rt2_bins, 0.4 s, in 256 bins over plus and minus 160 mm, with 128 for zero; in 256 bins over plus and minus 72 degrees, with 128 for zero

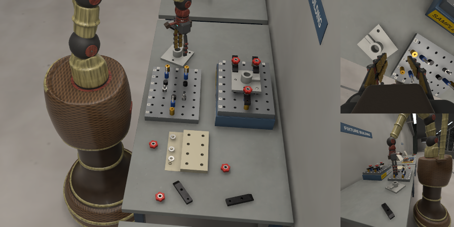R 424 336 131, 0 -1 -100, 50 -87 1, 66. Base. Camera 494 -1280 1427, -5 67 -74, 100 8 0

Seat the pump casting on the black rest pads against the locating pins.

0 112 187 106 128 128 162 128 128 128 128
